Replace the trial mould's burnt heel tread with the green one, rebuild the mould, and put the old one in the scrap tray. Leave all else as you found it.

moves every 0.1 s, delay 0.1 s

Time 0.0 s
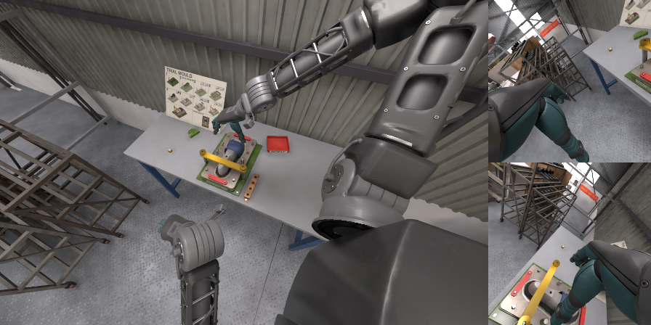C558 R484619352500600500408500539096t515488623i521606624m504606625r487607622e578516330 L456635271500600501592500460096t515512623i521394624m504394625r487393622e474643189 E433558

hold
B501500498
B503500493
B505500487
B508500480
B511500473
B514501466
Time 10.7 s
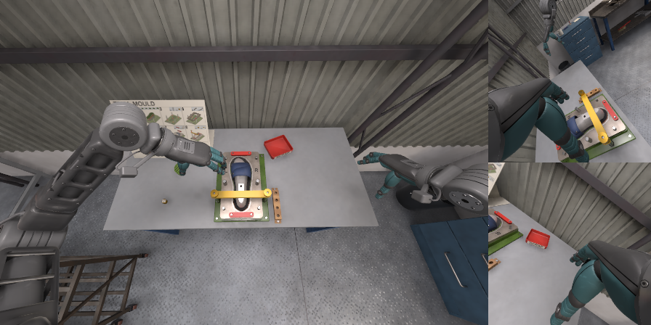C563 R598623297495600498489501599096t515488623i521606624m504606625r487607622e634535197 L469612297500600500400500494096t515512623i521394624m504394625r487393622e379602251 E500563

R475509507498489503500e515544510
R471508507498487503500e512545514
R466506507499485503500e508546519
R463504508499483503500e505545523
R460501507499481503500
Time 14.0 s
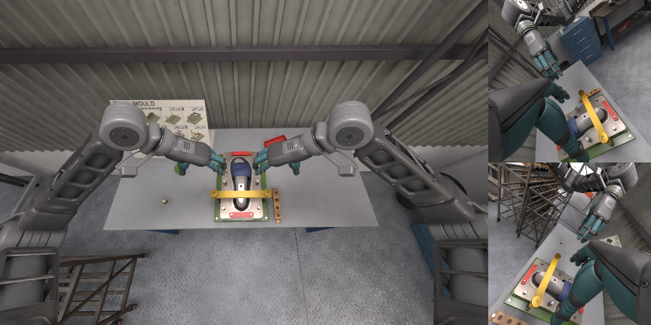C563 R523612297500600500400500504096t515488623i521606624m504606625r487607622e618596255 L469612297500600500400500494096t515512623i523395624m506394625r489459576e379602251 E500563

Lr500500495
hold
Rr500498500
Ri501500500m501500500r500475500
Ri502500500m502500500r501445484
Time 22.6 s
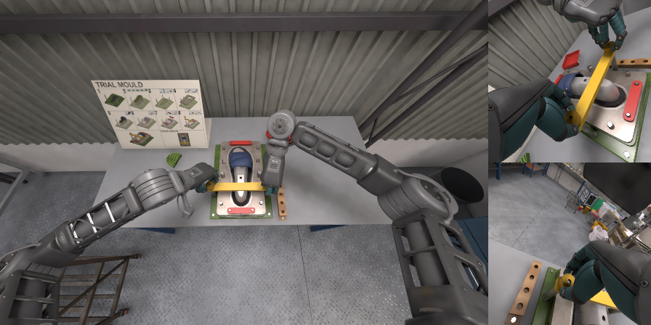C563 R523637296500600500486500401022t516528624i523564625m506565625r490543556e596596271 L469637295500600500446500416021t515471624i523434625m507436625r490458556e376613235 E500563

R501500500500478499500e489476511 L502500500500466500500
R501500500500489499500 L502500500500461501500
L502500500500460501500
L502500500500467501500
L502500500500478501500
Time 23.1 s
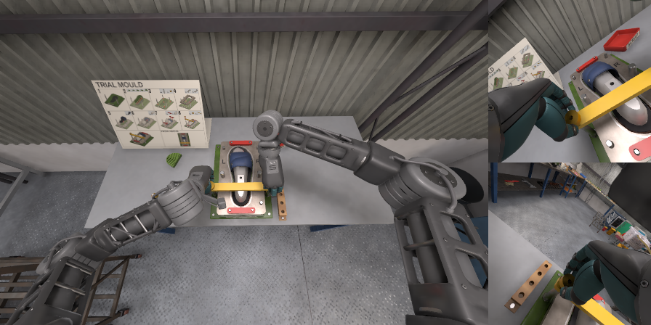C563 R523637296501600500514500401022t516528624i523564625m506565625r490543556e591586276 L469637295501600500510500400021t514471624i523434625m507436625r490458556e389624241 E500563

L501500500500490501500
Rt501532486 L501500501500497500500
hold
hold
R501501493t500520493i499490497m500490496e504493500 L500501508t504478493i499511497m499510496
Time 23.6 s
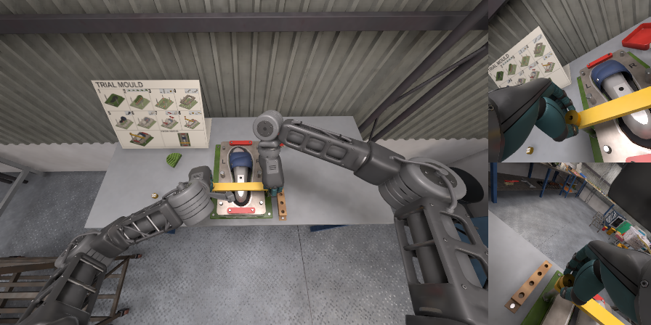C563 R523637296501600500514500401022t515528624i523564625m506565625r490543556e591586276 L469637295501600500524500403021t514471624i523434625m507436625r490458556e396627243 E500563

R500501486500501500500t500504500i500498500m500498500e507490499 L500501516500502501500t501496499i500502499m500502499
R493501484499508500500t501501500i500504501m500503501e505494499 L506501518501508501500t501500500i500496501m500496501
R486502484498515500500t501503499i500509501m500508501e504501498 L511501518501515500500t502496499i500490502m501491502
R486503483499518500500t500503499i500512501m500511501r500499501e507505496 L510501517500519500500t504495498i500488501m500489501r500501501
R490502482499519500500t501503498i500512500m500511500r500499505e513505493 L505501517500519500500t501496498i500490500m500488500r500501505
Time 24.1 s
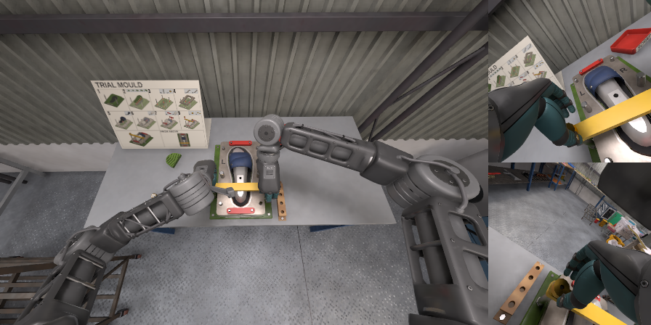C563 R519637291501600501498501400039t513512625i523566625m506567625r490543556e593583276 L472637301501600500508499400040t516487626i523431626m507433625r490458556e395626245 E500563

R498502483499520500500t503506499r500497507e519503490 L498501515501519500500t498497498m500491500r500502506
R505501487499520500500t507507499m500505500r500498507e523507486 L493500511501520500500t496498499i501497500r500501506
R510500493499520500500t510508500r500499505 L489501505500520501500t492498499r500501505
R513501500499520500500t515505501r500500503 L487502498500520501500t488501500
R512502508500521500500t516497502r500500502 L490503490499521500500t487507501
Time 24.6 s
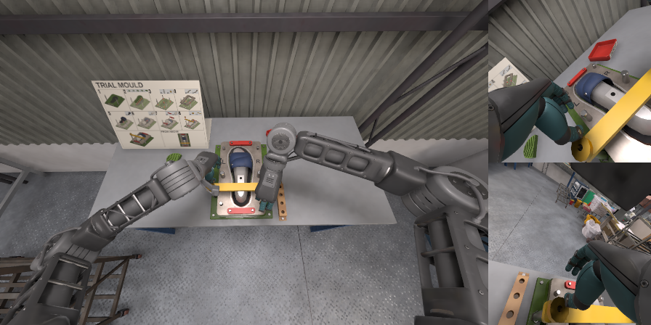C563 R519637285500600500464500407036t508526622i523577625m506577625r490540564e602586271 L471637307501600501474501404037t521475622i524423626m507423625r490460564e388621244 E500563

R509502514500521500500t512490503 L495503484499521500500t490511502r500500501
R502502518500521500500t506485503 L502502481500520500500t496513502
R495501519500519500500t500486502 L507502482500519500500t500512501
R489500515500511500500t496489501 L512501486500512500500t505509501
R487500508500504500500t494494500 L515500492t508504501
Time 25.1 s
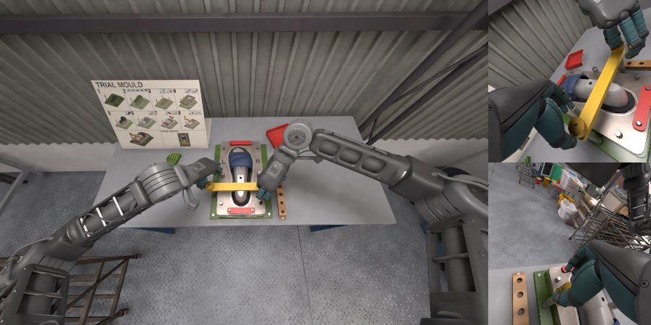C563 R520638293501600500434501425048t525514625i523577625m506577625r490540566e609586266 L471637299500600500442500419049t506487624i524423626m507423625r490460566e379615238 E500563

R485500502 L515500500t508500501
R485500496t491504500 L513500507t508495501
R488499489t491509500e498498502 L509500512t506491500
R493500484t492514500 L503500516500500500500t503487500
R500500483t498517500 L496500516t499485500
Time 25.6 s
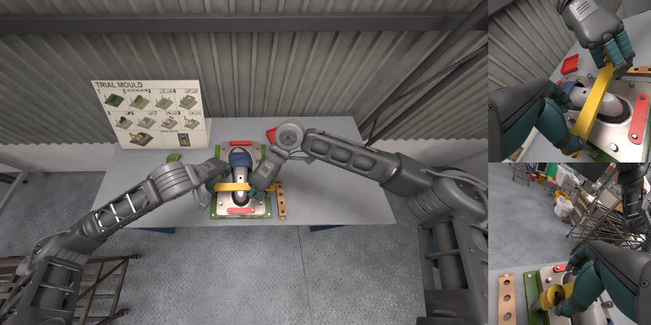C563 R514637292501600501432501426059t510503624i523577625m506577625r490540566e605587269 L478637300501600500441500419056t520495625i524423626m507423625r490460566e384618242 E500563

R506500484t505518500 L489500514t494486499
R512501487t513517500 L484500509t491490499
R516501492t518511501 L482502503t488498500
R518502500t519501501 L484503494t488505501
R515503508t515492502 L488503488t490511501
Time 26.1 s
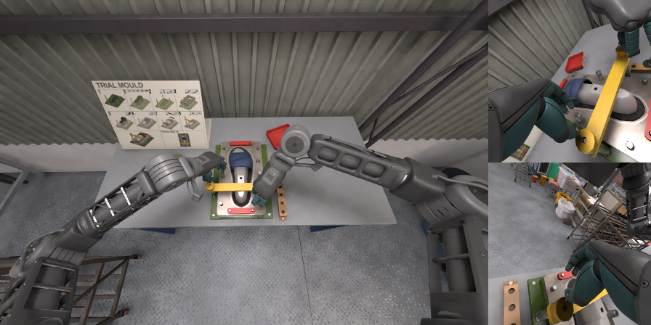C563 R518637287500600501433501426030t512532622i523577625m506577625r490540566e609586266 L473637305501600500441501419032t518470622i524423626m507423625r490460566e383616242 E500563

R509502514t509487502 L494503485t494515502
R501501515t502484503 L500502484t499517502e494496495
R494501513t496484502 L507501486t504515502
R489501511t494487502 L513500490t508510501
R486500505t492492501e488498509 L515500498t510504501
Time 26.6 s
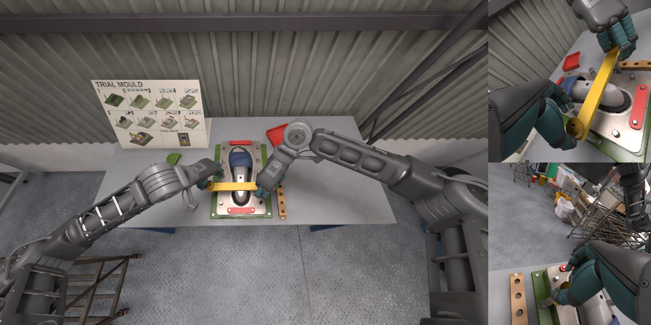C563 R519637293501600500432501426048t528515624i523577625m506577625r490540566e609586267 L472637298500600500441500420051t505489624i524423626m507423625r490460566e379614239 E500563

R484499498t491499501 L514500505t510498501
R487499491t489505500 L510500510t509492501
R491500486t488512500 L506500514t506488500
R497500483t491517500 L499500516t502485500
R503500483t498521500 L491500515t497486499
